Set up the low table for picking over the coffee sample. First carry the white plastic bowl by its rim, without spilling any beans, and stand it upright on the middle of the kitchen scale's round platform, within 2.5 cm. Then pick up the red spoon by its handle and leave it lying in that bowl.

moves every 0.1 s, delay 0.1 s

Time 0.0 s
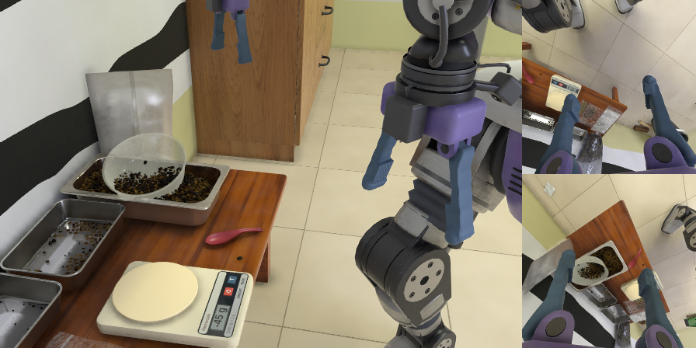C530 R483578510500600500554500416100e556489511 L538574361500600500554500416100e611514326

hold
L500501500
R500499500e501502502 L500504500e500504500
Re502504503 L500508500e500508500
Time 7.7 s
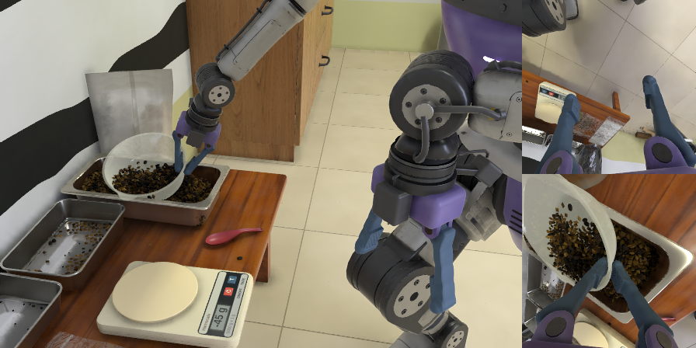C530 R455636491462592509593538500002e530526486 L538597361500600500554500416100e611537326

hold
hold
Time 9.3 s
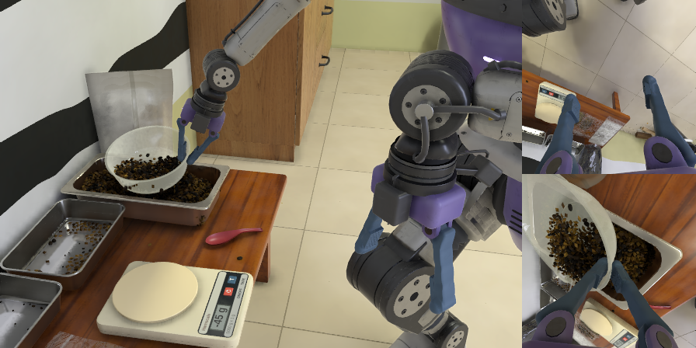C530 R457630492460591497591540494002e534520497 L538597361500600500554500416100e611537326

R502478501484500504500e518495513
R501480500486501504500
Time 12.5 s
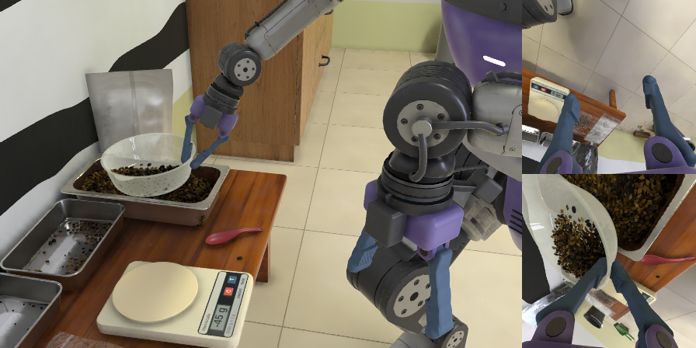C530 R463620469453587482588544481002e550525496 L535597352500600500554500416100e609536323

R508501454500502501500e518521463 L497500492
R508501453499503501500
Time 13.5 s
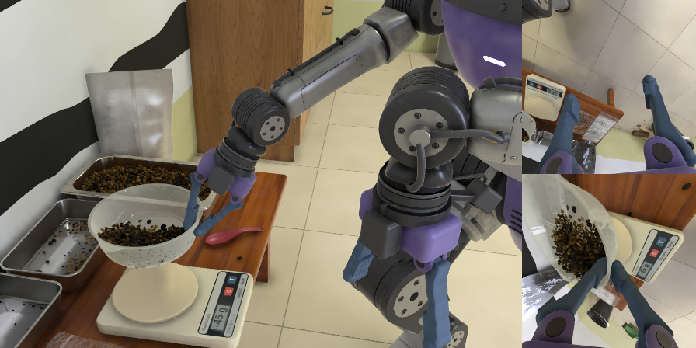C530 R471623415449585487584546472002e563540454 L533597348500600500554500416100e608535321

R502528484
R501530494
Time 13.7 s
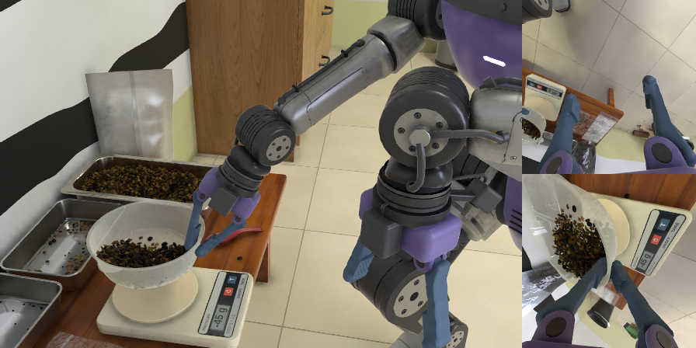C530 R472625408449585487584546471002e562540446 L533597348500600500554500416100e608535321

R501526499
R501518501
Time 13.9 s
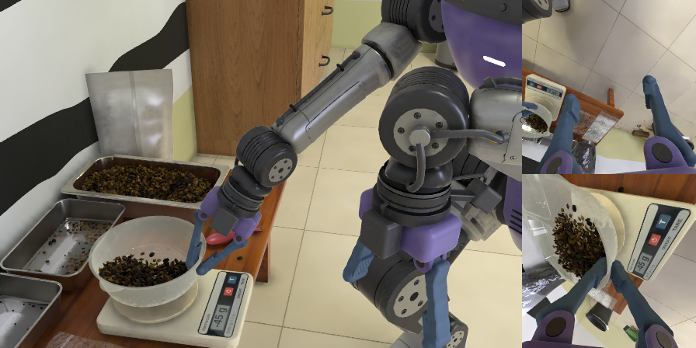C530 R472634406449585488584546470002e558540442 L533597348500600500554500416100e608535321

R500511500500500500526
R500505500
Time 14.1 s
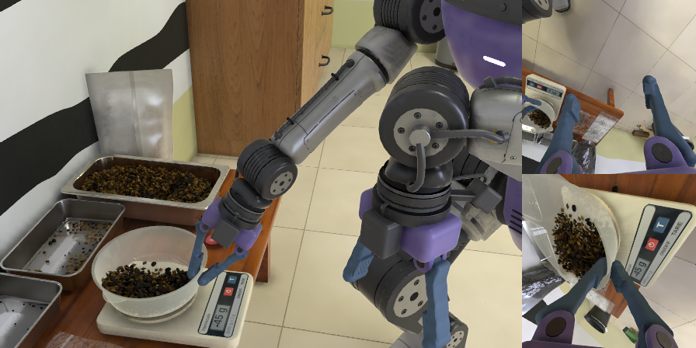C530 R473638406449585487584546471002e555539441 L533597348500600500554500416100e608535321

R500501501
hold
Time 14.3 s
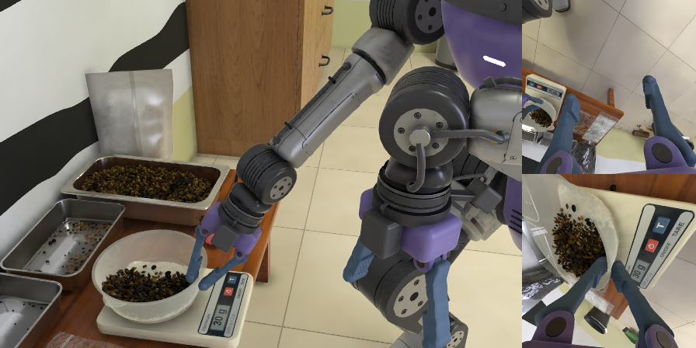C530 R472640406449585487584546470017e554539440 L533597348500600500554500416100e608535321

hold
hold
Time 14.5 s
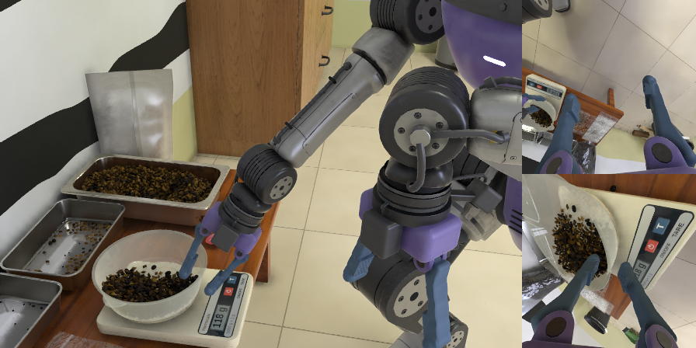C530 R472640406449585487584546470032e554539440 L533597348500600500554500416100e608535321

hold
R505493502
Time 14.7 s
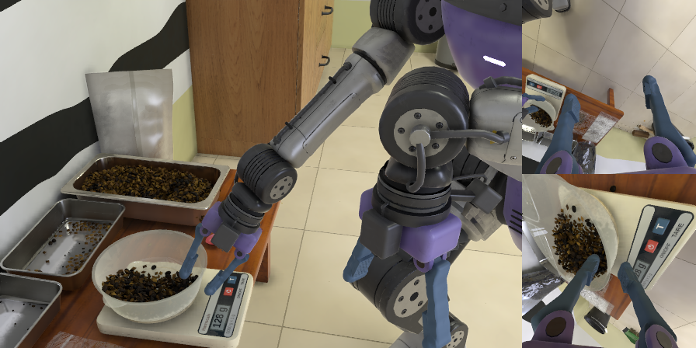C530 R472640406449585488584546470032e554539440 L533597348500600500554500416100e608535321

R510484503500500500497e519502517
R516476507500502499500e528501523
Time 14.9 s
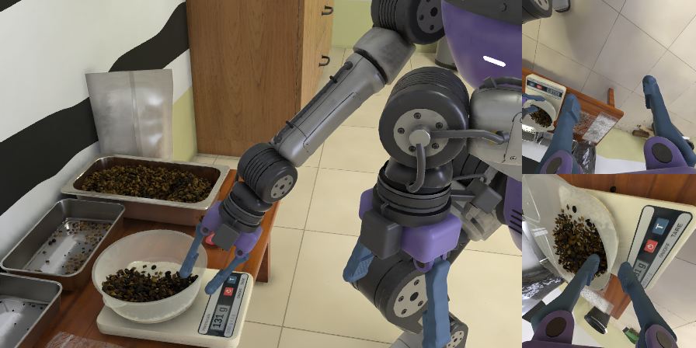C530 R473639406449585488584546470032e556540441 L533597348500600500554500416100e608535321

R519474513499504498500e533499523
R518484523496508496500e527498519
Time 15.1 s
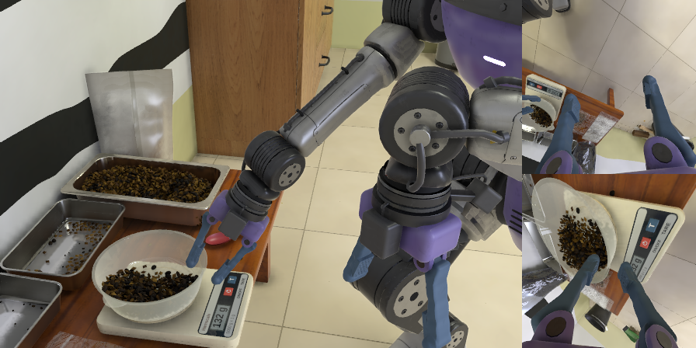C530 R476633407449585488583546469031e562540446 L533597348500600500554500416100e608535321

R514496532494513494500e517498517
R511503537494515493500
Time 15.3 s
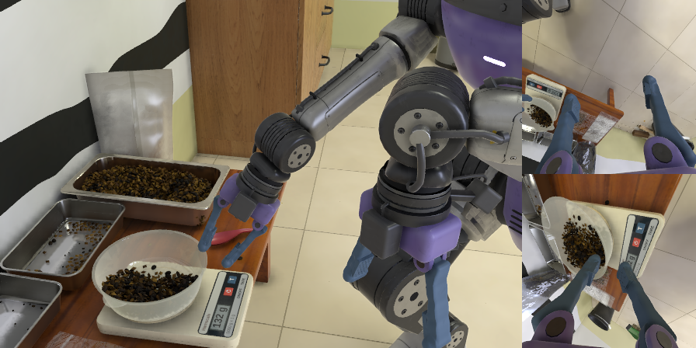C530 R481629412451586489583543464029e568539450 L533597348500600500554500416100e608535321

R510506537494515493500
R510506537494515493500
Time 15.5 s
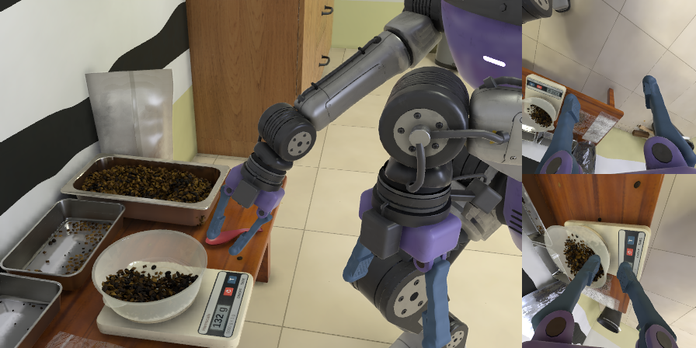C530 R483630420454588490580536452029e571539454 L533597348500600500554500416100e608535321

R510506537495516493500
R510505537495516493500
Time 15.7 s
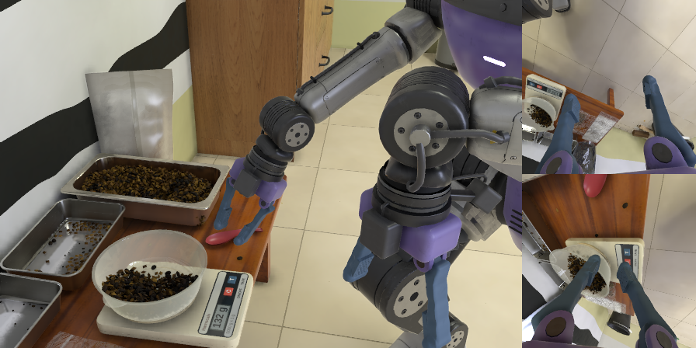C530 R486631428458590491576529442029e572538458 L533597348500600500554500416100e608535321

R510505536494515493500
R511506537494515492500
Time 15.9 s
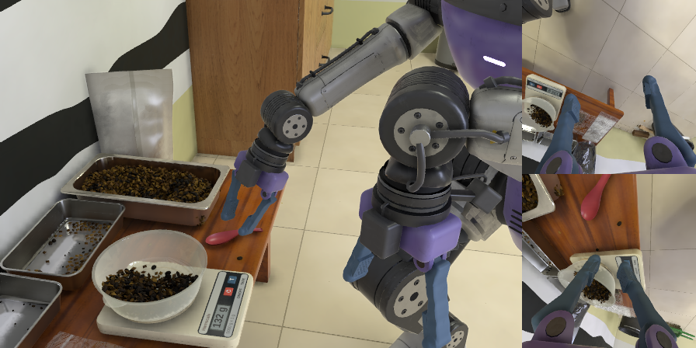C530 R488632436462592492569523432029e573538460 L533597348500600500554500416100e608535321

R510506537494515492500
R511506536494515493500
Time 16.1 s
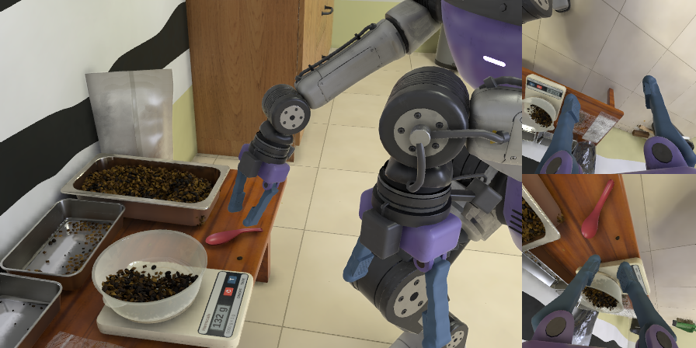C530 R490633444466594492562516423029e574537464 L533597348500600500554500416100e608535321

R510507535495515493500
R507515530495513494500
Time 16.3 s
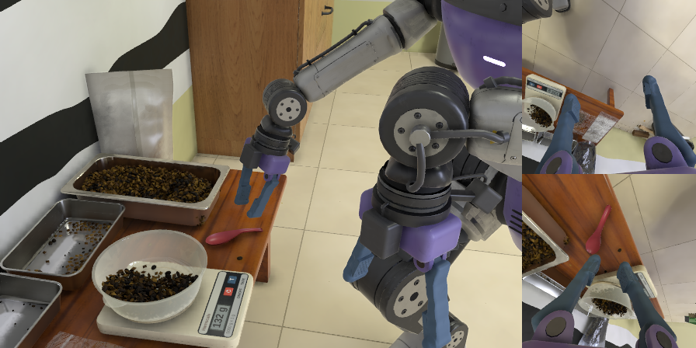C530 R492635452470595491554509416029e574536468 L533597348500600500554500416100e608535321

R502522523496511495500
R499523512498506497500
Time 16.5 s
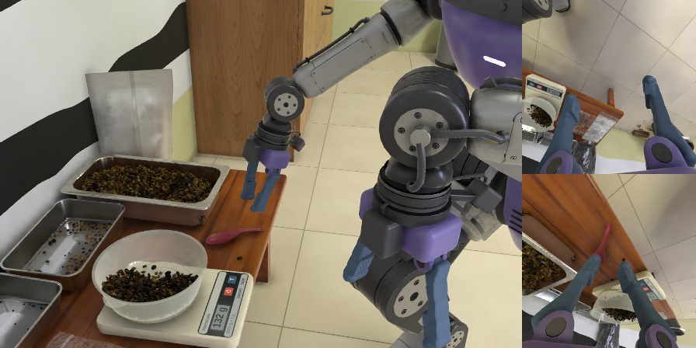C530 R494638459474596490545503411029e572536470 L533597348500600500554500416100e608535321

R497518503
R498510500
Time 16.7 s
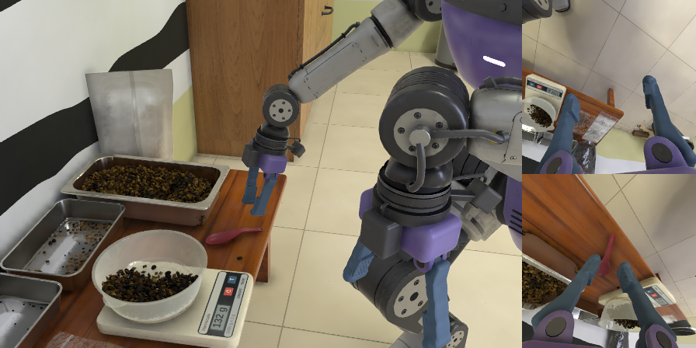C530 R494643462476596489540500408029e568537470 L533597348500600500554500416100e608535321

R499503499
hold
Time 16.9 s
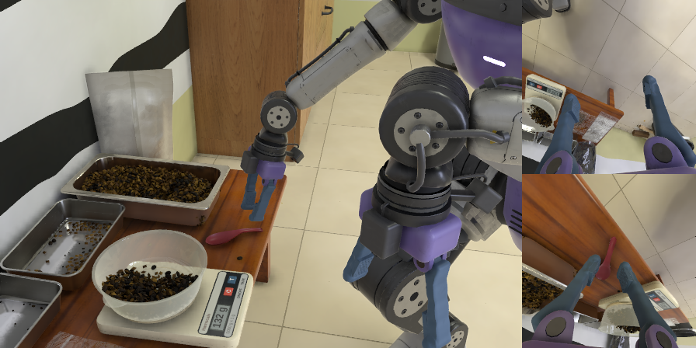C530 R494645462476596489540500408029e565537470 L533597348500600500554500416100e608535321

hold
R498507499
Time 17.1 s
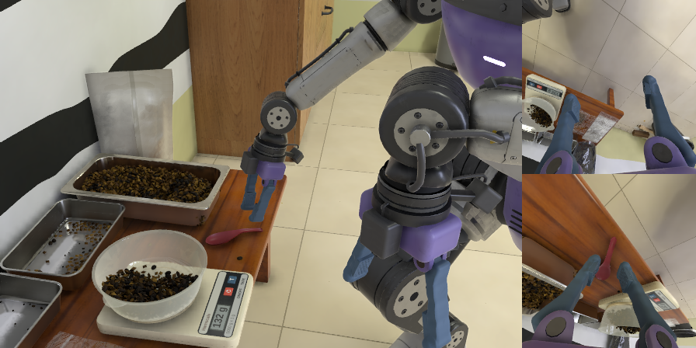C530 R494645462476596490540500408029e565537469 L533597348500600500554500416100e608535321

R497514499
R495518498
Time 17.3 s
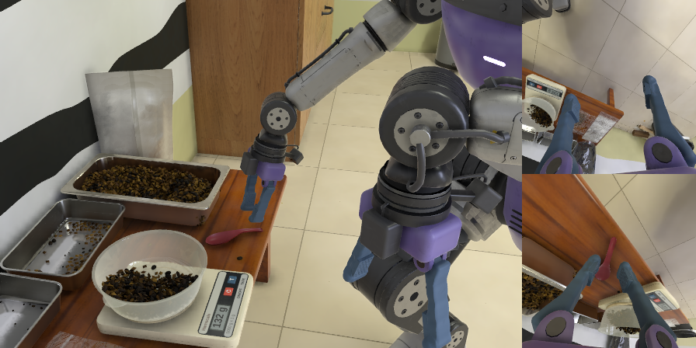C530 R493646462476596490540500408029e564537469 L533597348500600500554500416100e608535321

R495519498
R496517498
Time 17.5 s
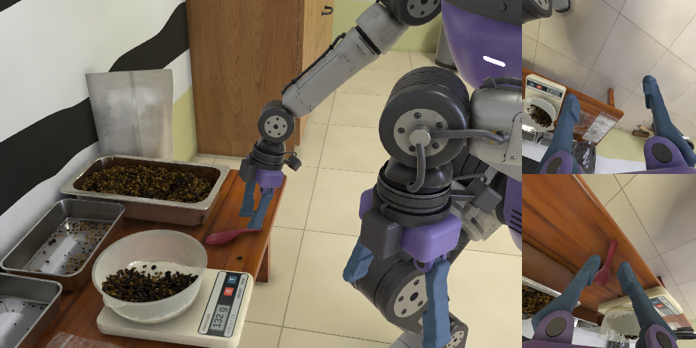C530 R492651461476596490540500408029e559538468 L533597348500600500554500416100e608535321

R497513499
R498507500
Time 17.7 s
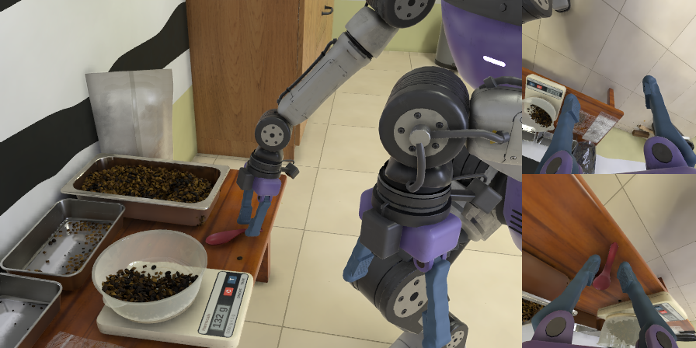C530 R491655461476596490540500408029e554538466 L533597348500600500554500416100e608535321

hold
hold
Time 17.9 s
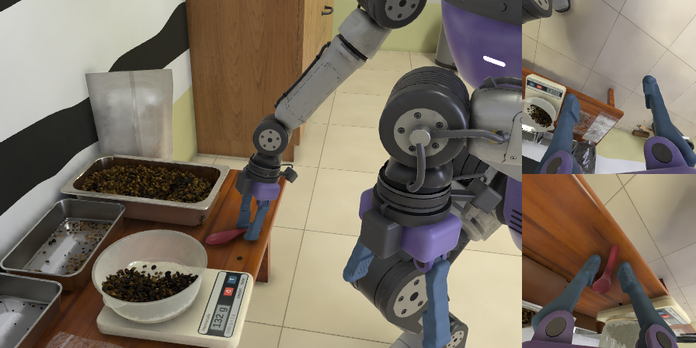C530 R491656461476596490540500408029e551538465 L533597348500600500554500416100e608535321

R500500500500500500479
hold
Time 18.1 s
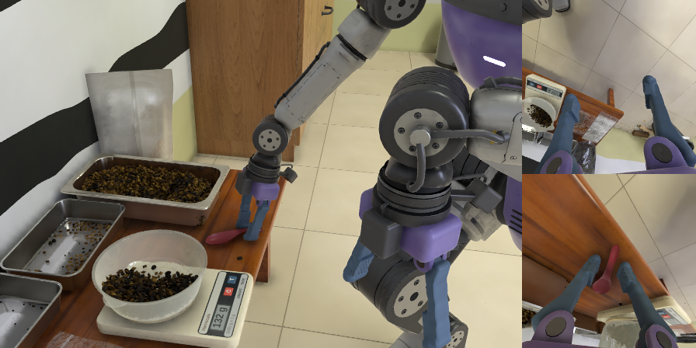C530 R491656461476596490540500408029e551538465 L533597348500600500554500416100e608535321

hold
hold
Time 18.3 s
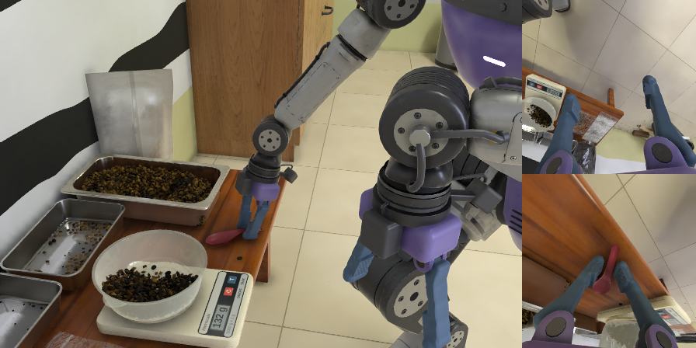C530 R491656461476596490540500408011e551538465 L533597348500600500554500416100e608535321

R500500500500500500496
hold
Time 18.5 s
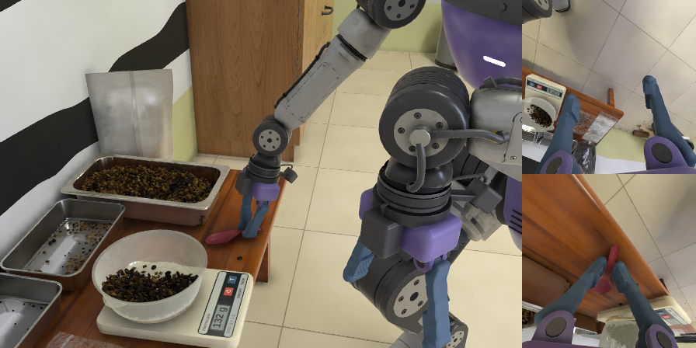C530 R491656461476596490540500408010e551538465 L533597348500600500554500416100e608535321

hold
hold
R500491500
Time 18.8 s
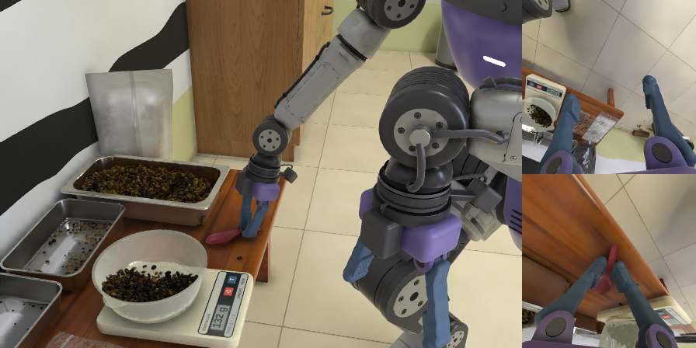C530 R491656461476596490540500408010e551538465 L533597348500600500554500416100e608535321

R500482499
R498472496e530500504
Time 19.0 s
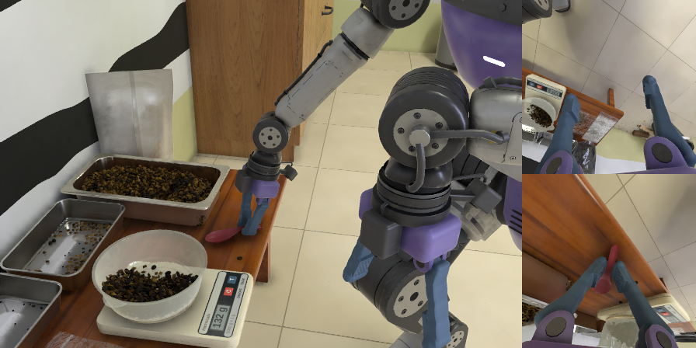C530 R491654461476596490540500408010e553538466 L533597348500600500554500416100e608535321

R495465492e530499502
R492462488499501501500e525498500
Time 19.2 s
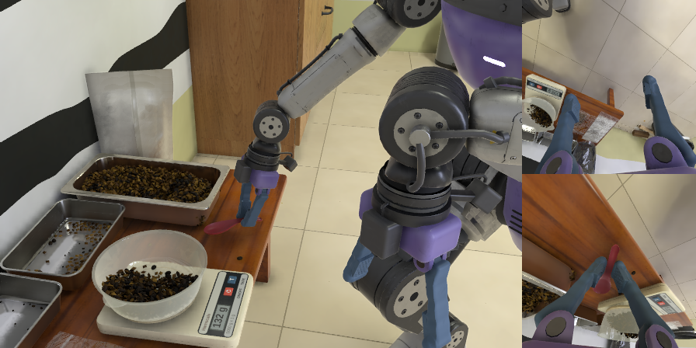C530 R490647460476596490540500408010e559538467 L533597348500600500554500416100e608535321

R490464485
R491473486500500501500
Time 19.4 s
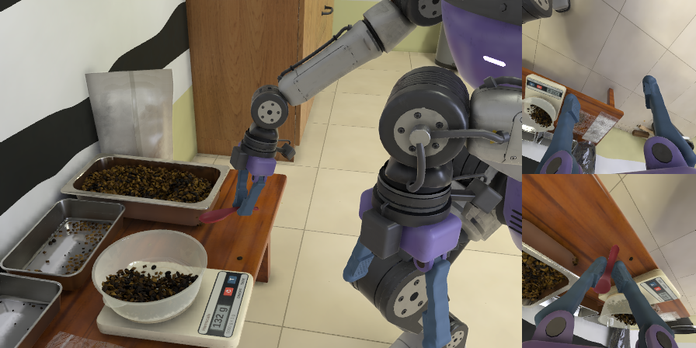C530 R488639457475596489539500408010e565538467 L533597348500600500554500416100e608535321

R493482489
R496491494
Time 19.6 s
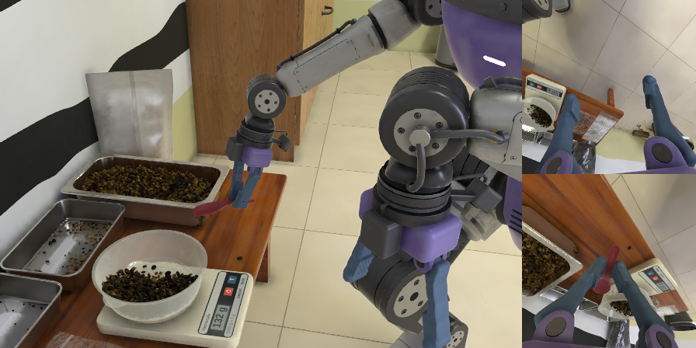C530 R486633454474596490540501408010e568538466 L533597348500600500554500416100e608535321

hold
hold
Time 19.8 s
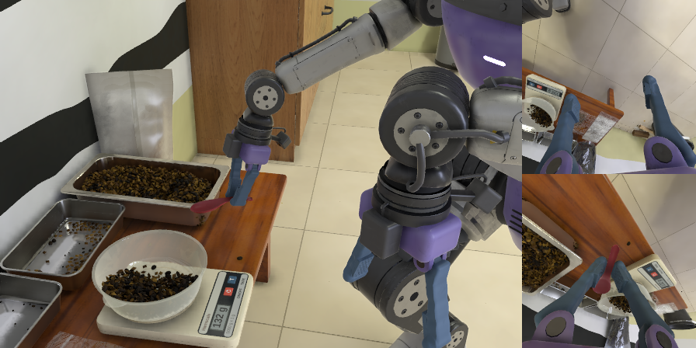C530 R486632453474596489540501408010e568538466 L533597348500600500554500416100e608535321

hold
R496497494499500501500
R491493487499500502500
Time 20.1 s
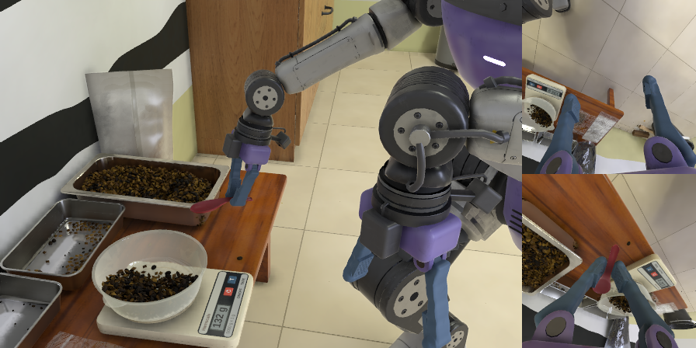C530 R486632453474596489540501408010e568538466 L533597348500600500554500416100e608535321

R485489478499500502500
R480487470499500502500
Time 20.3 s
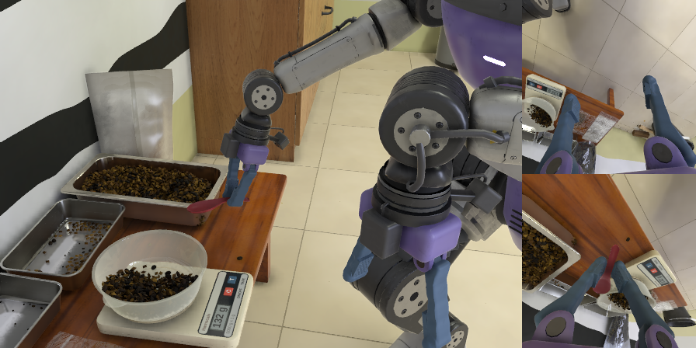C530 R484631451473596489540500408010e568538465 L533597348500600500554500416100e608535321

R476490464499500503500
R474494460499501503500
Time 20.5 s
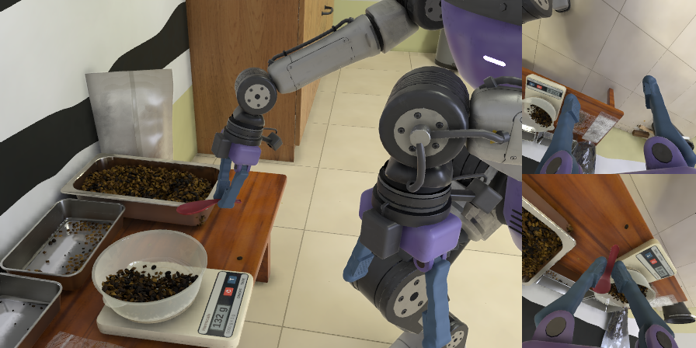C530 R480628444472595488540500408010e566539462 L533597348500600500554500416100e608535321

R473498459498501503500
R473500459498500503500
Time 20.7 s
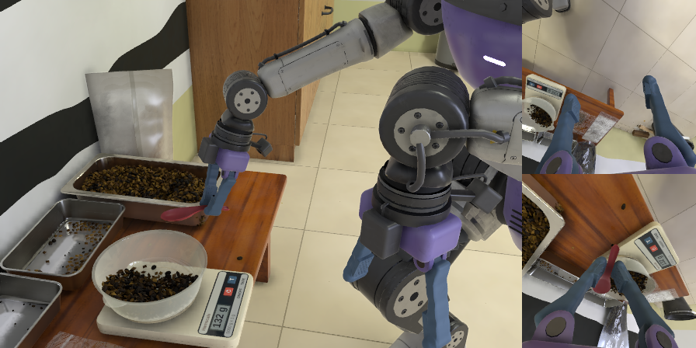C530 R474626436469594487539500408010e562540456 L533597348500600500554500416100e608535321

R473502460499500503500
R475506461499500503500
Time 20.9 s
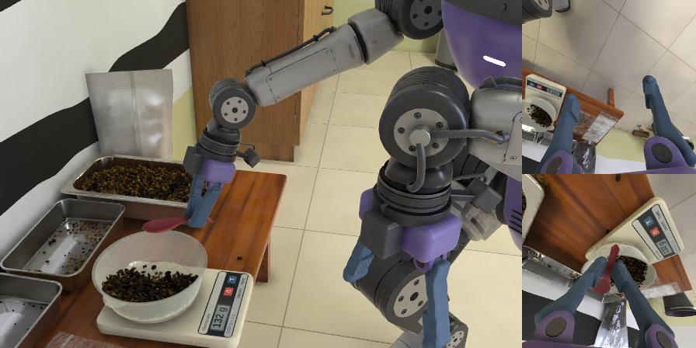C530 R468626427467593486539500408010e556540451 L533597348500600500554500416100e608535321

R482517472499500503500
R489528484
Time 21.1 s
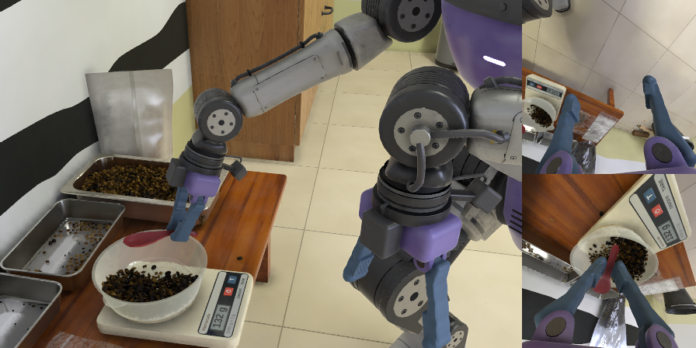C530 R462628418465593485539500408010e550539445 L533597348500600500554500416100e608535321

R495531494
R499527499
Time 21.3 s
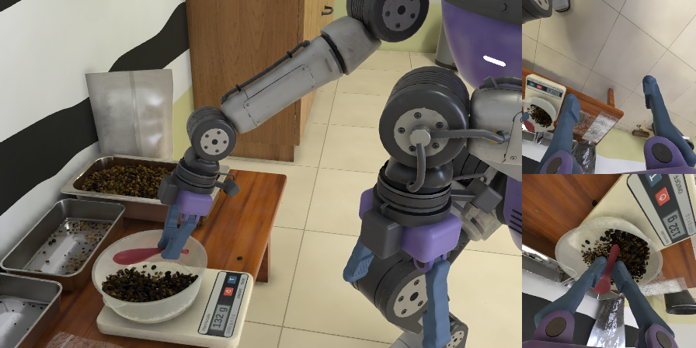C530 R459634414464592485539500408010e543538442 L533597348500600500554500416100e608535321

R501520501
R501513501500500500514
